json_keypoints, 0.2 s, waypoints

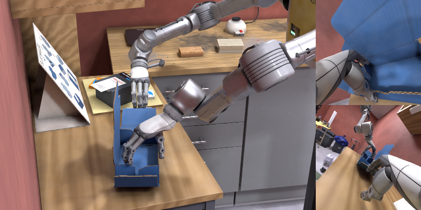R 614 -211 57, 13 45 -88, 24 85 47, 65, tips 12 10 134, 25 91 136, 6 91 135, -12 92 131. L 696 118 67, 19 4 -98, -96 -19 -19, 99, tips 9 7 133, 24 -105 136, 6 -112 134, -11 -107 131. Base. Camera 985 1333 911, -23 -85 -47, -96 27 -1
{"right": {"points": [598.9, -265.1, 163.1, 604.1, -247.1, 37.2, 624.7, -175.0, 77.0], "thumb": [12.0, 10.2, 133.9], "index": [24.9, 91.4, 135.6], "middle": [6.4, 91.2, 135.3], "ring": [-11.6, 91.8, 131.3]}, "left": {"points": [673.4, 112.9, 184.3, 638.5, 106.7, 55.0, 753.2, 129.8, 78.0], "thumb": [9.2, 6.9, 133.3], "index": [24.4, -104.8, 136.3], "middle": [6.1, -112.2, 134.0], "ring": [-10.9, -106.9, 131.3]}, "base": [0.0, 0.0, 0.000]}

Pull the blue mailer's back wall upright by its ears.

{"right": {"points": [600.7, -263.9, 162.9, 605.7, -246.0, 37.0, 626.5, -173.6, 76.9], "thumb": [11.6, 10.0, 133.8], "index": [24.9, 91.8, 135.6], "middle": [6.3, 91.0, 135.4], "ring": [-11.5, 92.0, 131.3]}, "left": {"points": [675.7, 114.1, 180.3, 646.5, 108.7, 53.1, 746.2, 128.8, 71.3], "thumb": [9.2, 3.9, 134.3], "index": [24.4, -105.8, 135.4], "middle": [6.1, -108.2, 135.0], "ring": [-10.9, -102.9, 131.2]}, "base": [0.1, 0.1, 0.000]}
